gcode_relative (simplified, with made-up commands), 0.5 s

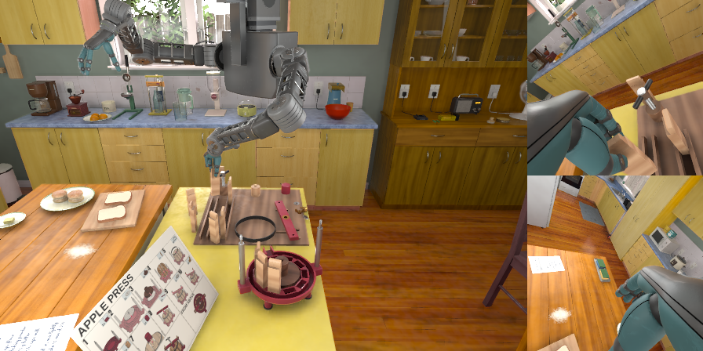R 602 -198 1525, 0 0 -100, 100 0 0, 96, tips 15 -12 123, 21 106 124, 4 106 125, -13 107 122. L 283 2 1062, 4 -2 -100, 40 92 0, 13, tips 15 -33 124, 24 -61 125, 6 -60 126, -10 -42 56. Base. Camera 1124 1054 1692, -67 -60 -44, -67 74 0

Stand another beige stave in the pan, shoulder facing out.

T2 G91 G1 X40.1 Y108.5 Z46.6 A-0.6 B-1.8 C7.3 S0.6
T2 M100 (ring) 0.0 -1.3 -1.1
